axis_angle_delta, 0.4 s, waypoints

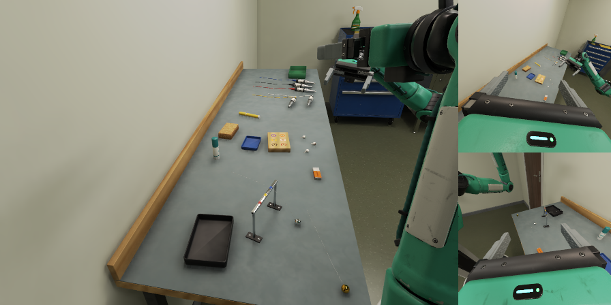R 601 -12 300, -25 92 -30, 95 29 11, 110. L 397 394 505, 85 -46 -24, -48 -88 -4, 110. Camera 193 848 608, 65 -55 -53, -67 -74 -5

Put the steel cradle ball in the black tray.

left position: 0.3 0.0 -0.6
